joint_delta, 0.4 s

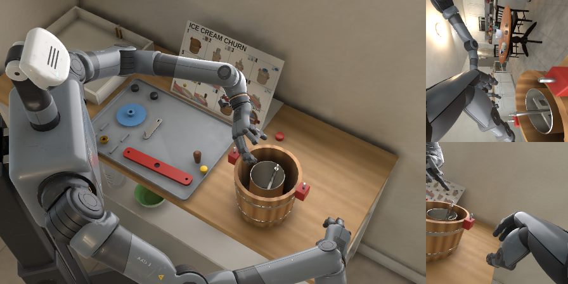R joints 42 41 -26 55 110 -58 -54, 694 -236 243, 5 49 -87, 68 62 38, 39, tips 17 19 124, 26 75 125, 6 75 124, -13 40 67. L joints 32 46 -32 94 115 -59 -120, 588 72 284, 52 -57 -64, 59 78 -21, 96, tips 17 13 122, 29 -106 123, 6 -107 125, -13 -40 67. Torso joints 844. Base. Camera 260 -834 1572, 13 59 -79, 97 -23 -2

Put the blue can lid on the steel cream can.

R495504499512499504506501t500500500i500500500m500500500r500500500 L411596545602524523541484t500484502i498514501m500510500r500500500 B500500500
